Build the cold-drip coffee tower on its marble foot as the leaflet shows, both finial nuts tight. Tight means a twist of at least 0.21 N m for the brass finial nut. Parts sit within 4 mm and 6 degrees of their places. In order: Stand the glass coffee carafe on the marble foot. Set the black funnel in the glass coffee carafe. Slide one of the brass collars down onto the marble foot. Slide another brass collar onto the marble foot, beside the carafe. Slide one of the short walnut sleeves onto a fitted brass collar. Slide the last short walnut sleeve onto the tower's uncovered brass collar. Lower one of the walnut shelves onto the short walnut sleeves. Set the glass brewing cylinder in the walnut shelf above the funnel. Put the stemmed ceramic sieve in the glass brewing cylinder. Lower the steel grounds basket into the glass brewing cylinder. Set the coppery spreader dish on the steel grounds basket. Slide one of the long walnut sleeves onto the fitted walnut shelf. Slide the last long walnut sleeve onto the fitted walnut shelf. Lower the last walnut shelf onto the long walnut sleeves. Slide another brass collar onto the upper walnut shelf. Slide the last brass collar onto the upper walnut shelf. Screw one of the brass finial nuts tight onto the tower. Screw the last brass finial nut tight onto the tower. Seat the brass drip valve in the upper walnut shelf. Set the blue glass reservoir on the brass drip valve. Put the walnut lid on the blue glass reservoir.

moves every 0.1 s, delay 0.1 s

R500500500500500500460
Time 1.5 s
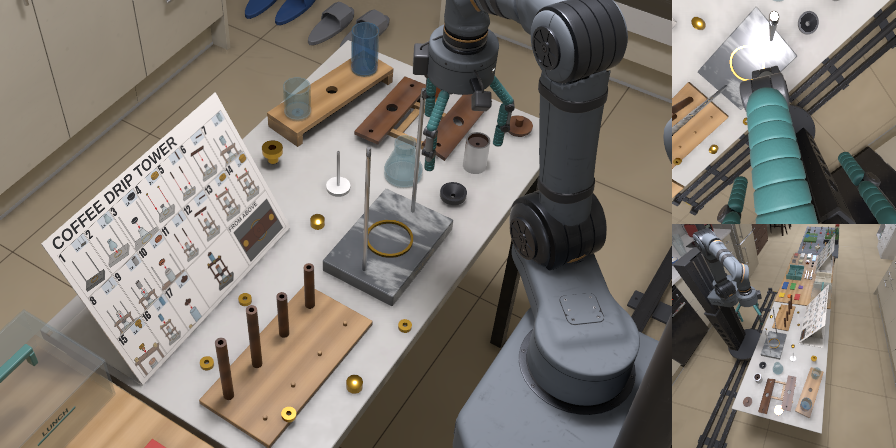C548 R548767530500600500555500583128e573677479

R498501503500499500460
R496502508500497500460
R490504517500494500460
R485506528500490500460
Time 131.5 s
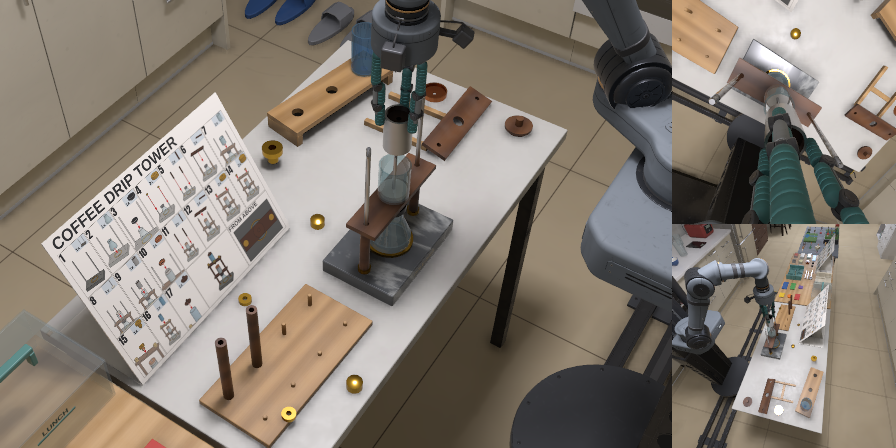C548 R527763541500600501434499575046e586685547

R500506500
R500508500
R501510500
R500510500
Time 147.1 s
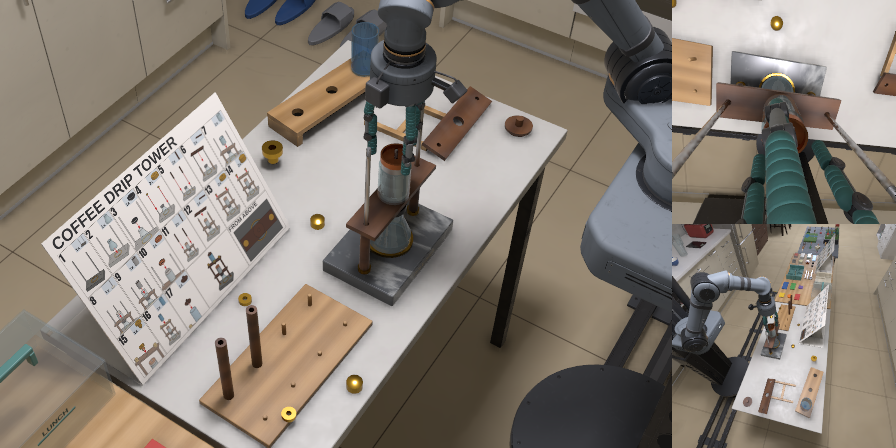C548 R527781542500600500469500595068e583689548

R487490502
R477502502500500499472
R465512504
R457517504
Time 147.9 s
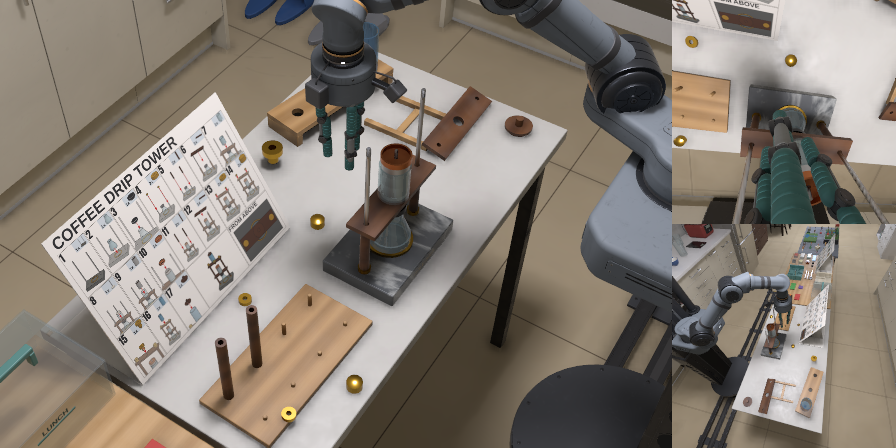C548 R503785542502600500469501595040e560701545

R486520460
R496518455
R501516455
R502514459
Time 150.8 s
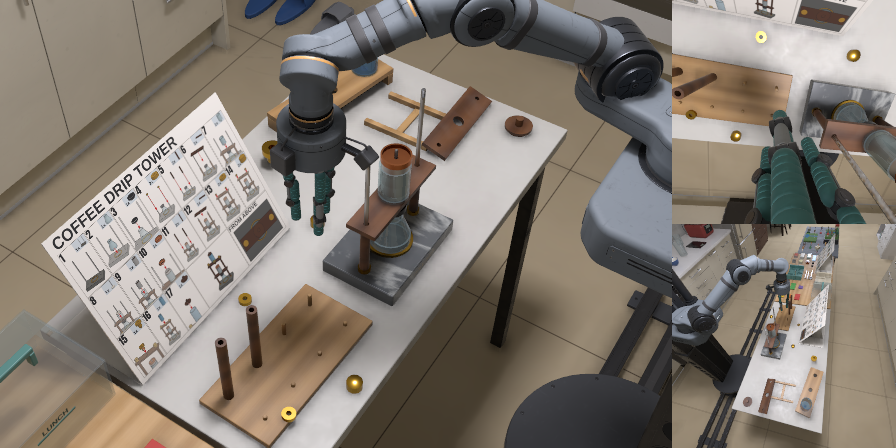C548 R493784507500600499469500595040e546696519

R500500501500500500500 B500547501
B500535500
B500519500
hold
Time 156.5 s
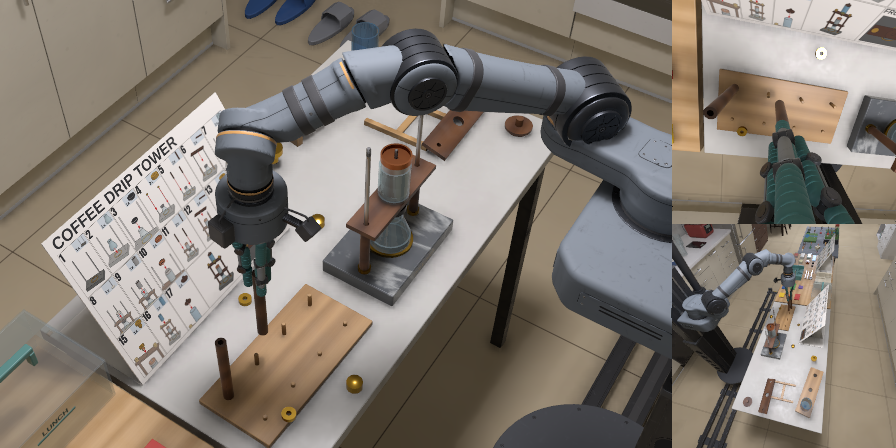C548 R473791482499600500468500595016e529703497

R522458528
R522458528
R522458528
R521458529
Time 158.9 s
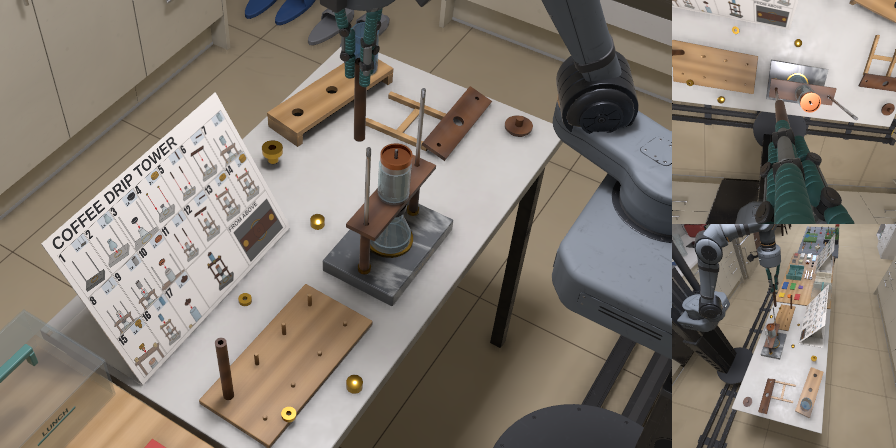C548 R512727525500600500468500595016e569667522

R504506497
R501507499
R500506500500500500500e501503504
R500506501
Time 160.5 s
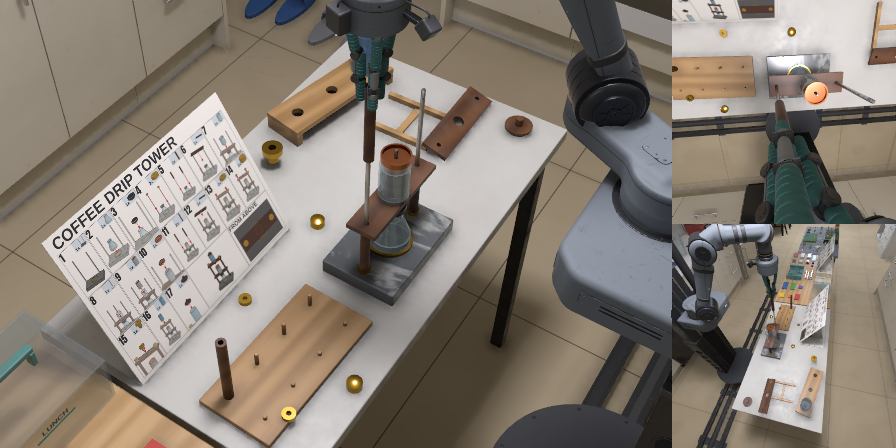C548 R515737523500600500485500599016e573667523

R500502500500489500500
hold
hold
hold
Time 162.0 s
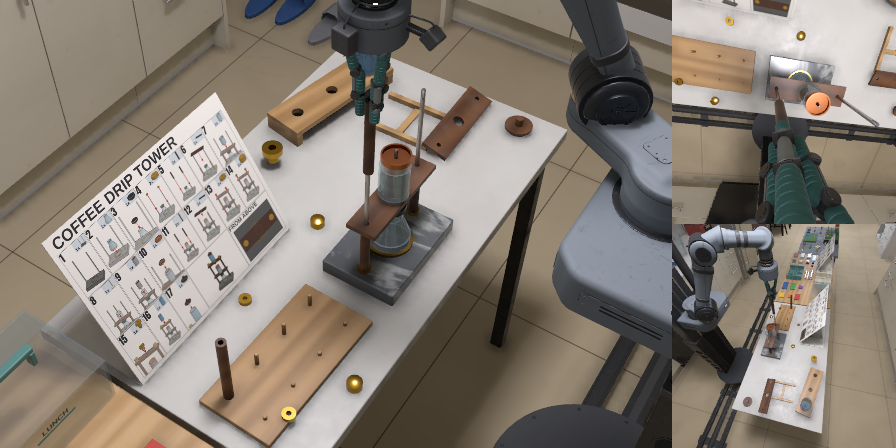C548 R515745523501600501469500595016e573667524

R500537500
R500537500
R500537500
R500534500
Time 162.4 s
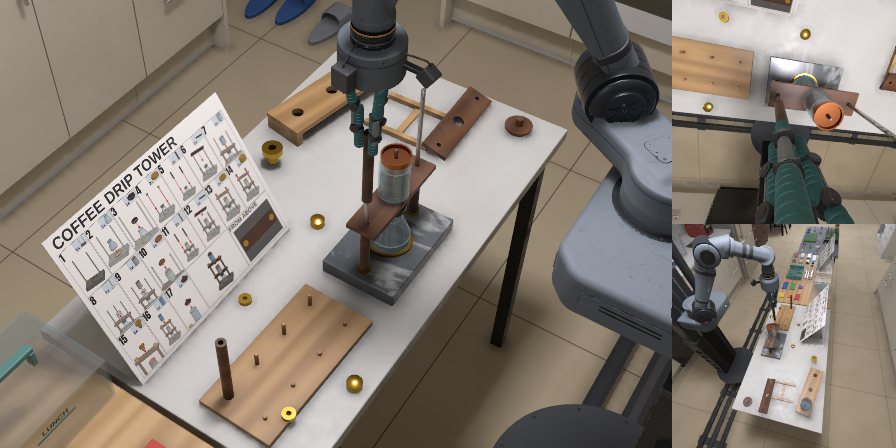C548 R515762523501600501469500595016e571669525

R500529500
R500520500
R500513500
R500510500
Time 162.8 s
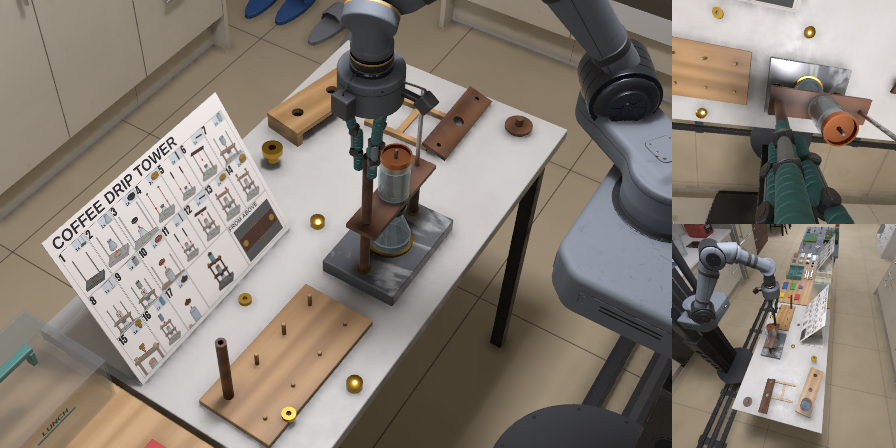C548 R515773523501600500469500595016e567672525

R500508500
R500505500
hold
hold
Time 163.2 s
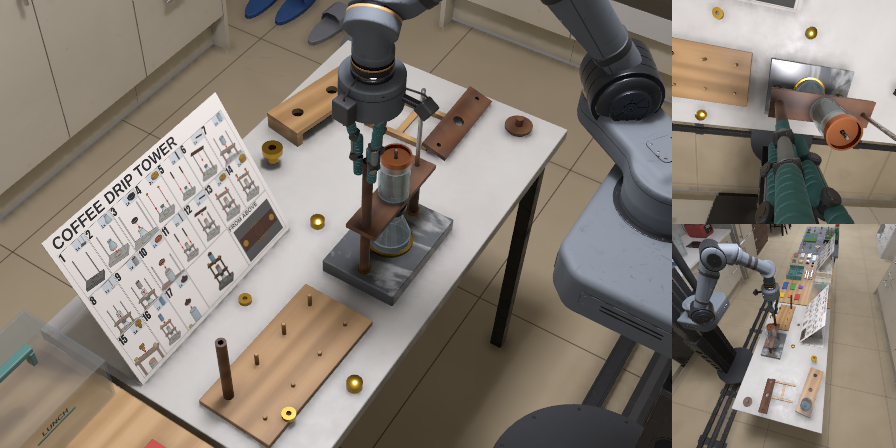C548 R515775523500600500469500595016e567673525

hold
R500504501500500500518
hold
hold
hold
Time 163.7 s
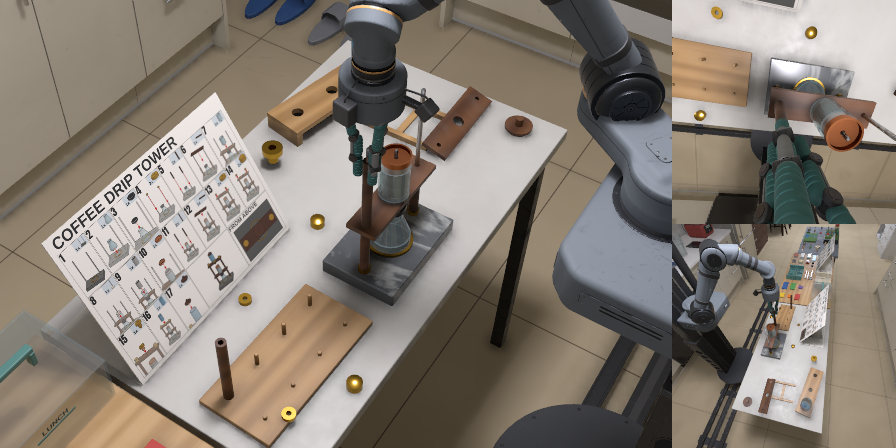C548 R515776523500600500469500595022e567673525

hold
hold
hold
hold
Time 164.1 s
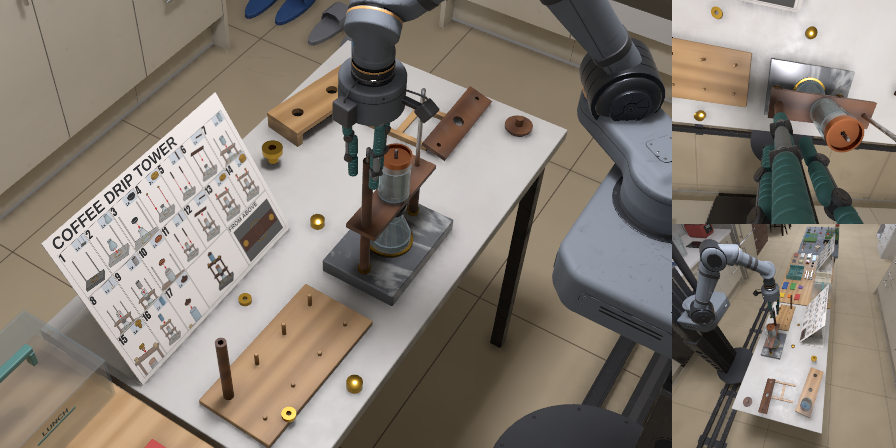C548 R515776523500600500469500595034e567673525

R500493500
R500485500
R500472500
R500464500
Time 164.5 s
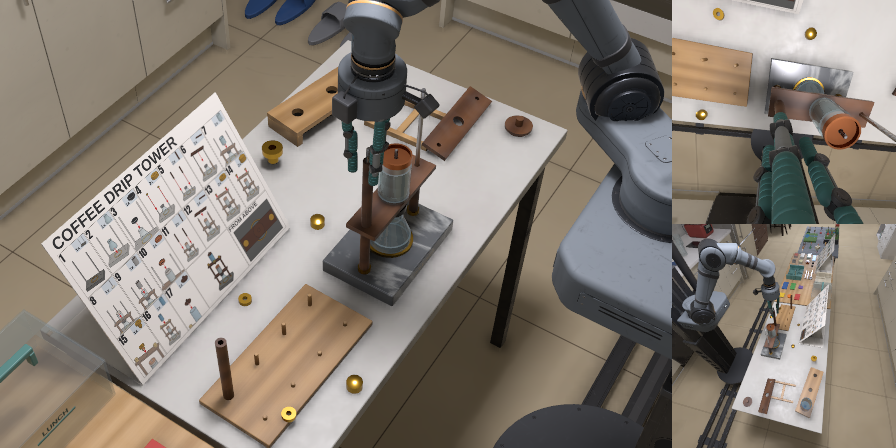C548 R515774523500600500469500595034e568672525

R499466498
R496475498
R486490494
R475504490
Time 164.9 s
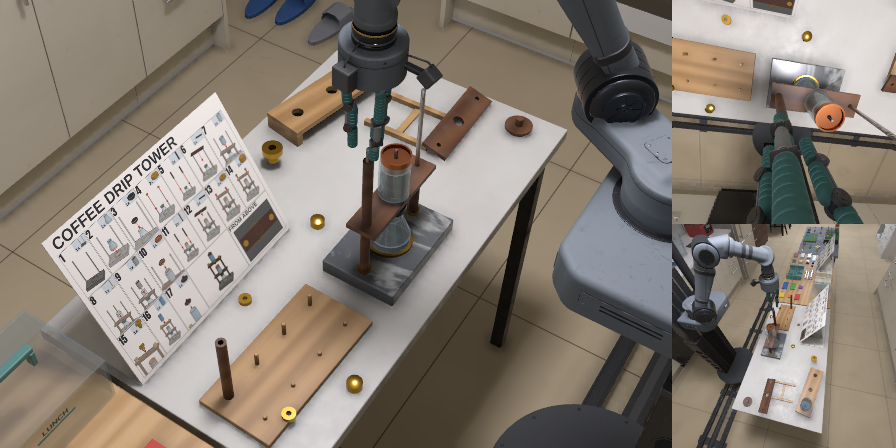C548 R514759523499600500469500595034e571669524

R464514485
R456519481500499500506
R455521476e457526485
R457521472
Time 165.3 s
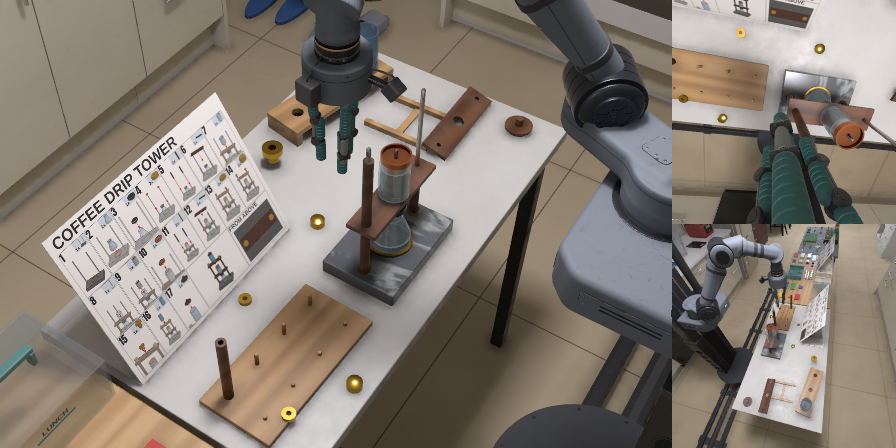C548 R500763517501600500468500595036e557675520

R462521466
R466521461
R470521457
R473521455
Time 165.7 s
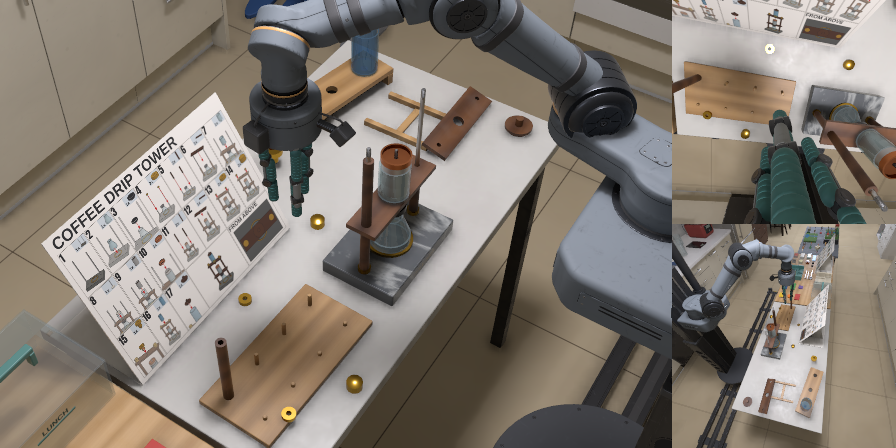C548 R483772503501600500468500595040e540686510

R474521455
R473521455
R473522455
R473522455
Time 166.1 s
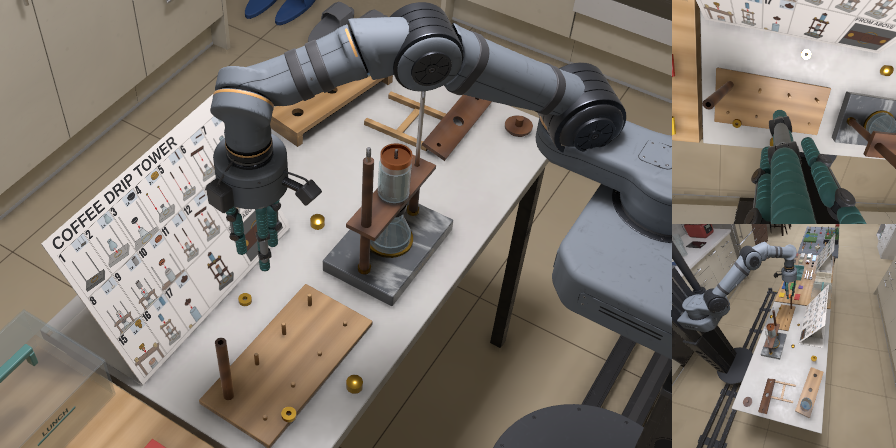C548 R472781483501600500468500595040e528697496

R475520457
R478517462
R483512472
R489508483
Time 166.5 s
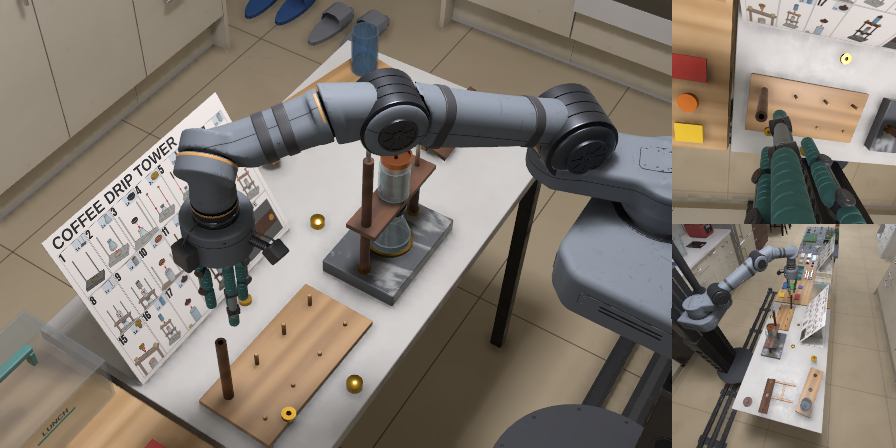C548 R461790465501600500468500595040e518711480

R495504493
R498501499
hold
hold
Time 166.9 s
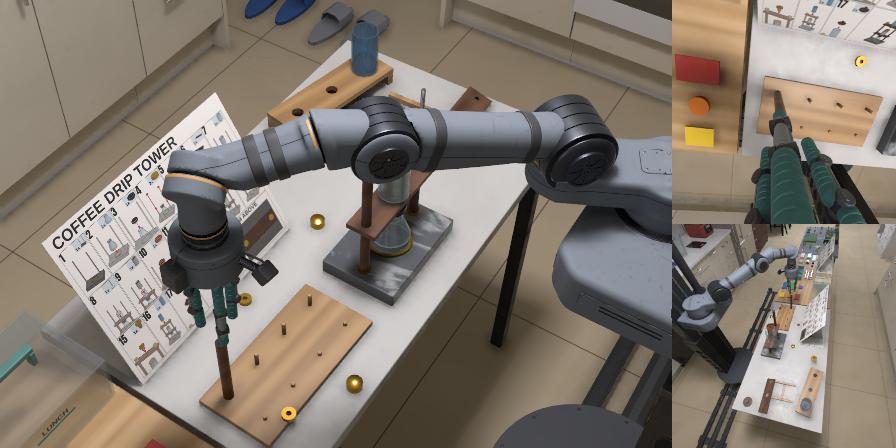C548 R459792461500600500468500595040e516715476

hold
hold
R500504500
R500510500
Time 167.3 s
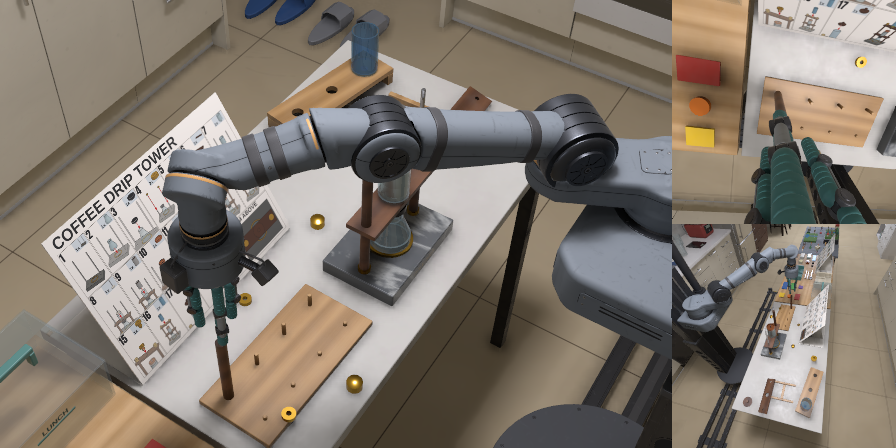C548 R459792461500600500468500595040e516715476

R500516499500501500500
R499520499
R500520500e497516502
R499519500499500500500e498514503
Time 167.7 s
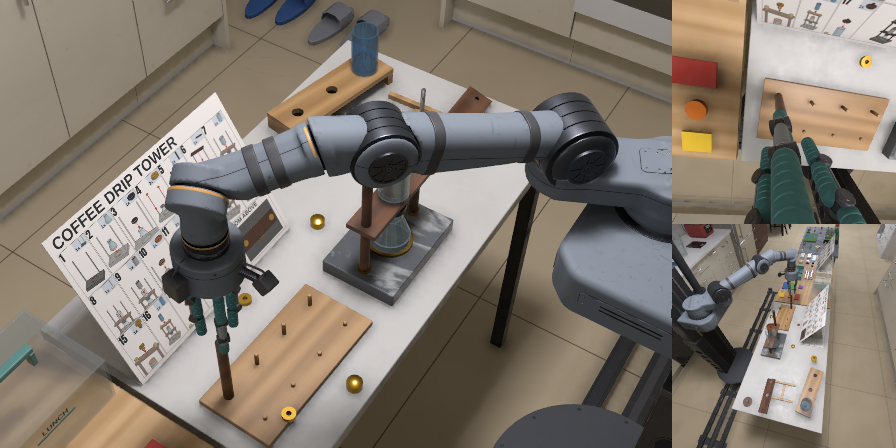C548 R459799460500600500469500595040e515718476

R500518501e497510502
R500518500e498510501
R500515499500500500500
R499511500
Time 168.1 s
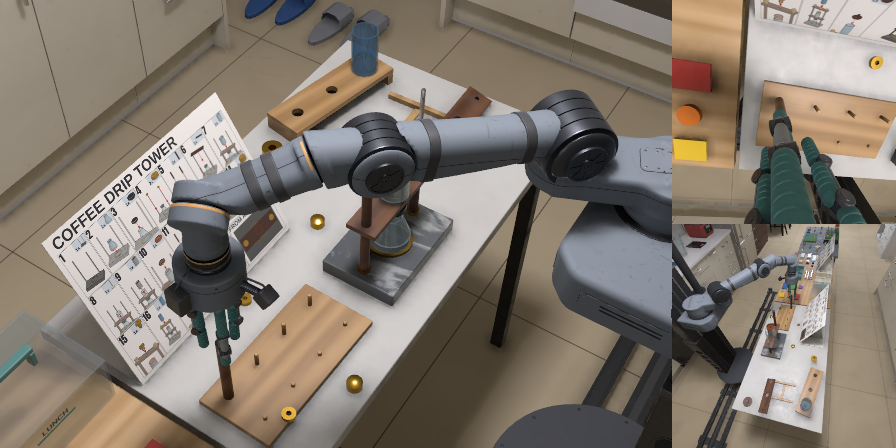C548 R459807461500600500469500595040e515724477

hold
R500502500
hold
R500500500500500500473
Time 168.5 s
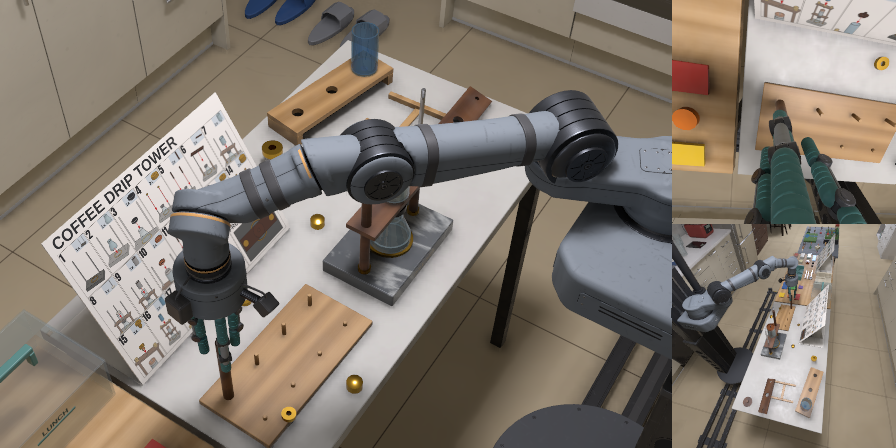C548 R459810460500600500469500595040e514726476

hold
hold
hold
hold
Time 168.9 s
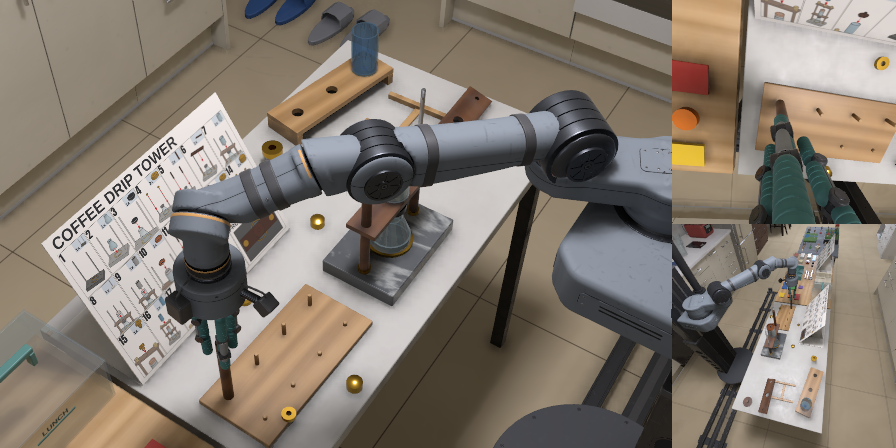C548 R459810461500600500469500595025e514726476

hold
hold
hold
R500499500500500500495
R500496500
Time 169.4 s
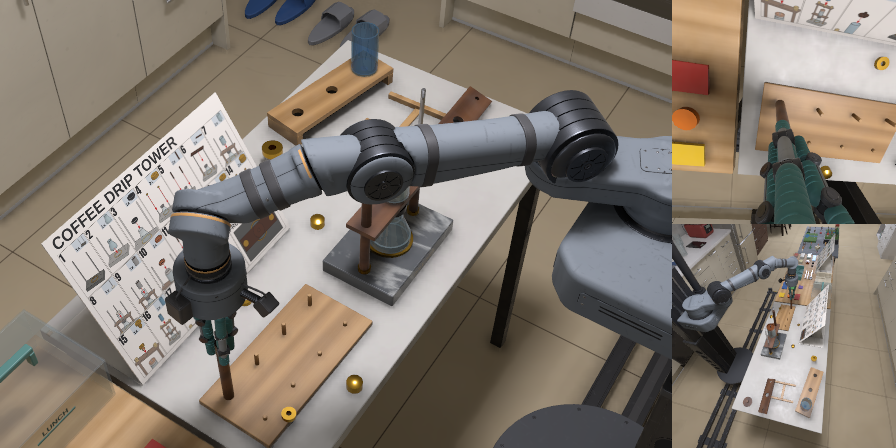C548 R459810461500600500469500595016e514726476

R500491500
R501484500
R501479500
R500481500
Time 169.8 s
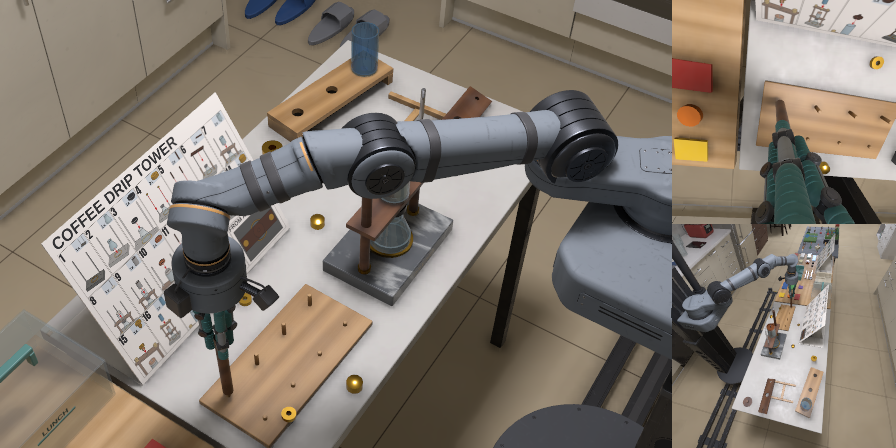C548 R459805460500600500469500595016e515723477

R501487500
R500494500
hold
hold
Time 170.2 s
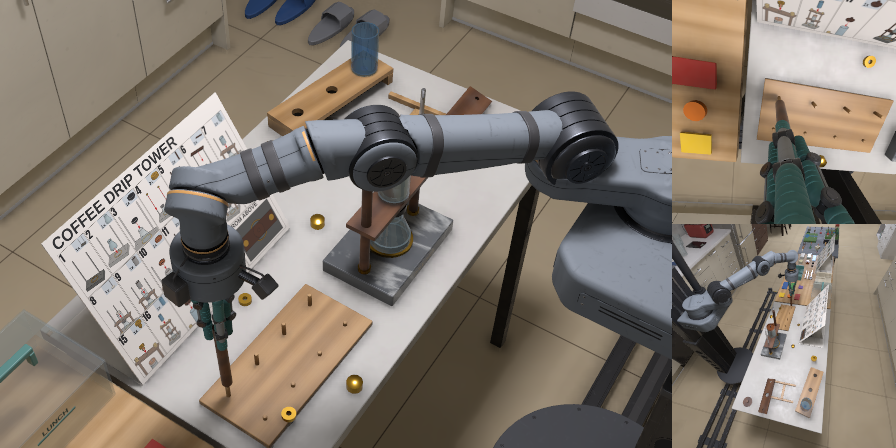C548 R459800461500600500469500595016e515719476

R503497504
R507492510
R514485519
R520479526
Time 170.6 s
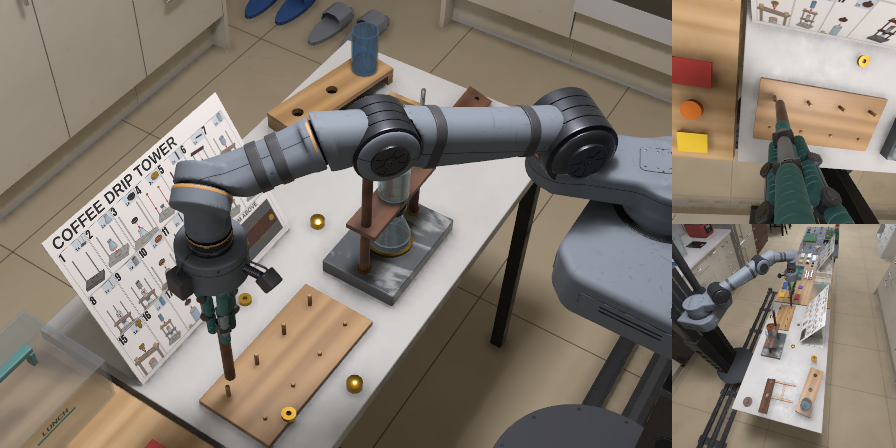C548 R460798463500600500469500595016e516717478

R525475532
R527473535e525469533
R528472535
R528471536
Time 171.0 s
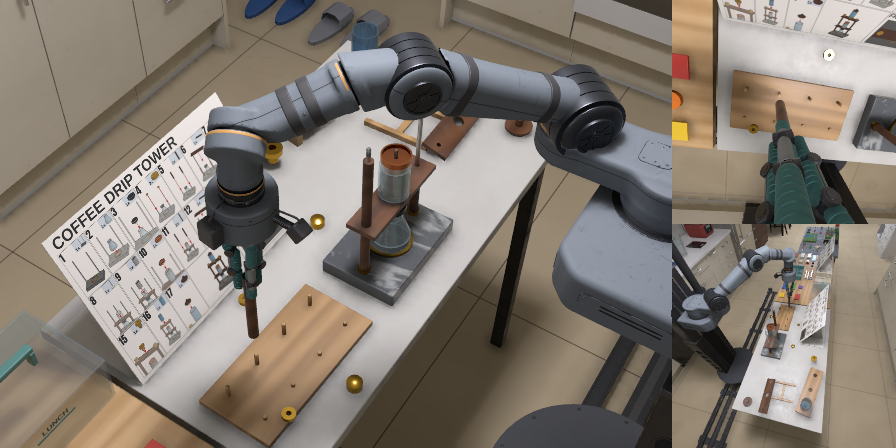C548 R471787478499600500469500595016e526702492

R528471536
R528472536
R528472535
R527472536
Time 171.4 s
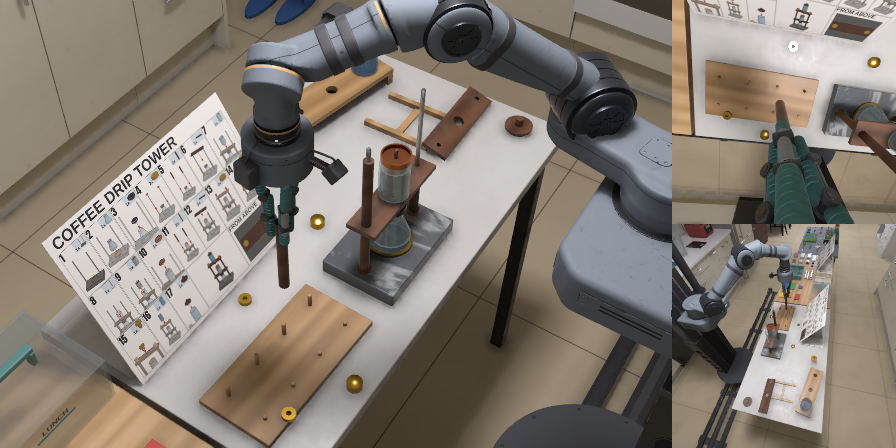C548 R483774493499600499469500595016e539689505

R527472536
R527472536
R527472536
R527472536
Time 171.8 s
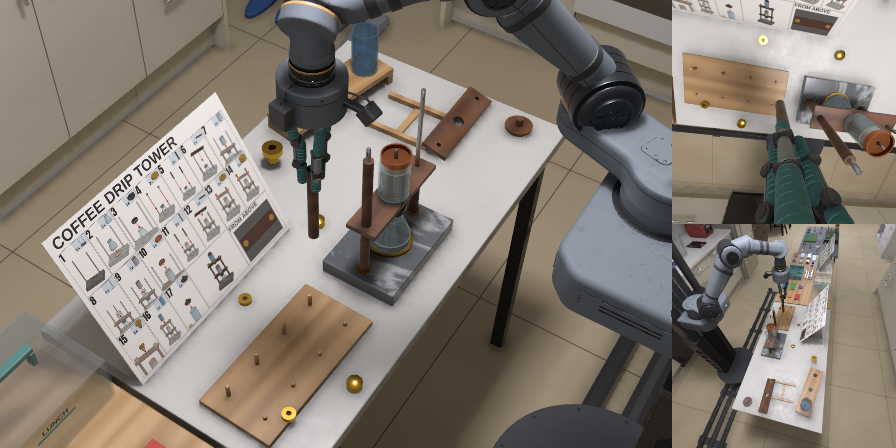C548 R494762509499600499469500595016e552679515

R527471536
R527471536
R527472536
R526472536
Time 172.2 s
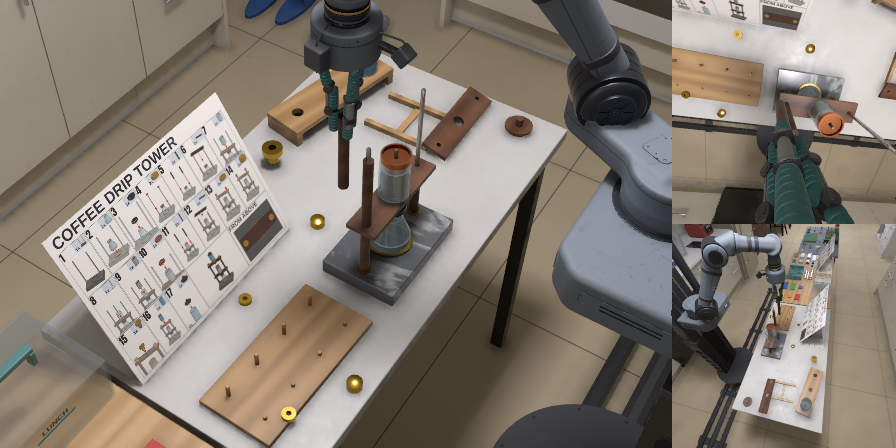C548 R506749525499600499469500595016e564671523

R526472536
R526472536
R527472536
R526472535
